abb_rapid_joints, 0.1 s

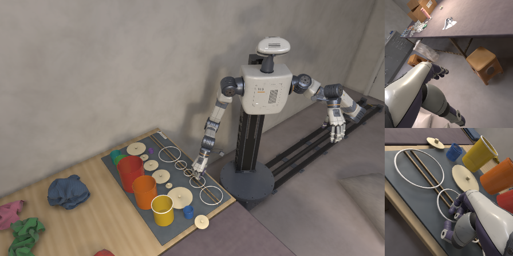R joints -11 14 19 120 3 -79 24, 418 -419 17, 0 0 -100, 82 -57 0, 6, tips 17 32 107, 18 62 108, 6 43 74, -10 40 66, -21 39 60. L joints 55 53 -23 135 63 -113 53, 441 250 342, 0 0 -100, -100 0 0, 96, tips 15 12 123, 21 -106 124, 4 -106 125, -13 -107 122, -28 -104 102. Torso joints 681. Base. Camera 1499 -494 1253, -78 2 -62, 4 100 -2
T_ROB_R: MoveAbsJ [-10.9,14.3,19.0,119.8,2.8,-79.0,23.9], vmax, fine, tool0;
T_ROB_R: g_MoveTo 6.0;
T_ROB_R: Set_thumb [17.2,31.8,106.6];
T_ROB_R: Set_index [17.8,62.4,108.0];
T_ROB_R: Set_middle [6.4,43.3,74.0];
T_ROB_R: Set_ring [-9.9,40.2,66.1];
T_ROB_R: Set_little [-21.0,39.1,59.7];
T_ROB_L: MoveAbsJ [55.2,53.3,-23.3,135.2,63.5,-113.1,53.1], vmax, fine, tool0;
T_ROB_L: g_MoveTo 96.0;
T_ROB_L: Set_thumb [15.0,12.0,123.1];
T_ROB_L: Set_index [21.1,-105.7,124.2];
T_ROB_L: Set_middle [4.0,-106.2,125.3];
T_ROB_L: Set_ring [-12.6,-106.9,121.5];
T_ROB_L: Set_little [-28.2,-104.4,102.2];
Set_torso [680.8];
Set_base [0.0,0.0,0.0];

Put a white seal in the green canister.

T_ROB_R: MoveAbsJ [-10.8,14.3,19.0,119.8,2.8,-79.1,23.9], vmax, fine, tool0;
T_ROB_R: g_MoveTo 4.0;
T_ROB_R: Set_thumb [17.2,34.4,106.6];
T_ROB_R: Set_index [17.7,59.7,108.0];
T_ROB_R: Set_middle [6.3,43.5,73.4];
T_ROB_R: Set_ring [-9.9,40.0,65.6];
T_ROB_R: Set_little [-20.7,39.1,59.8];
